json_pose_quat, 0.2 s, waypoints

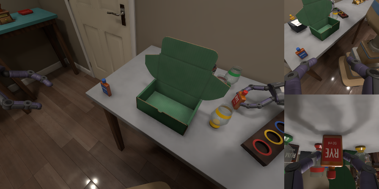R 381 -520 915, 35 74 -58, -91 42 0, 46, tips 0 -31 146, 0 32 147. L 402 213 1081, -6 -80 -60, -100 7 1, 68, tips 0 42 147, 0 -42 147. Base. Head -11 48. Camera 99 -17 1355, 66 -13 -74, -20 -98 0
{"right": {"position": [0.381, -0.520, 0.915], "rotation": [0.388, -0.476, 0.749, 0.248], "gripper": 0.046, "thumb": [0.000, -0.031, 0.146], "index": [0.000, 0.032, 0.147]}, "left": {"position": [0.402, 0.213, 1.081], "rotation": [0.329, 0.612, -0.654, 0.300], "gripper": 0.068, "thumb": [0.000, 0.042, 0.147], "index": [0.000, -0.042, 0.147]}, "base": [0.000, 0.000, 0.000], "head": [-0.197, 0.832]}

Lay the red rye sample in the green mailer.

{"right": {"position": [0.381, -0.520, 0.916], "gripper": 0.030, "thumb": [0.000, -0.018, 0.143], "index": [0.000, 0.012, 0.142]}}
